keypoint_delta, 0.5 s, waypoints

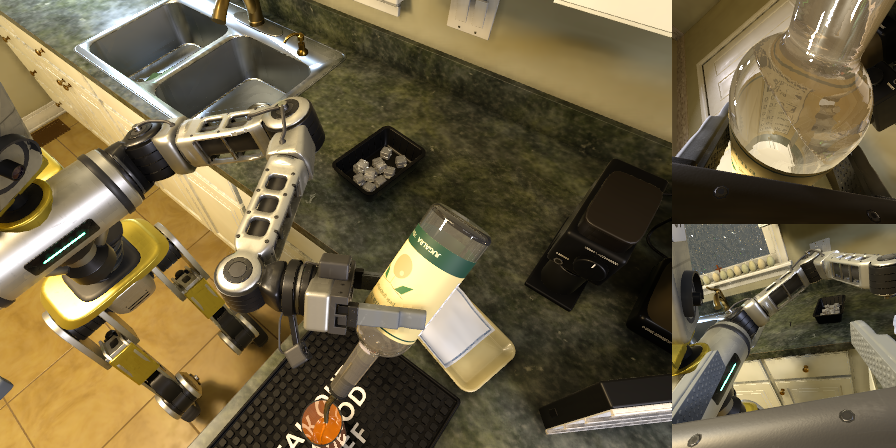R -411 387 105, 46 13 88, 88 7 -47, 110. L 65 448 183, 99 3 -13, 8 65 75, 75. Camera 770, -5 83 55, 100 6 0

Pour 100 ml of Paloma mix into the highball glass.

R499500500 L499499500500493493502506508
